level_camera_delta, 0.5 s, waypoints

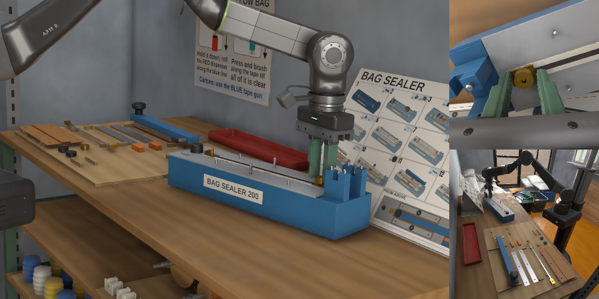R 193 361 1321, 0 100 0, -53 0 85, 28. Base. Camera 461, 1 24 97, 100 -4 0

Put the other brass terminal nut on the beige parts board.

R500500500501629500500 B500500500
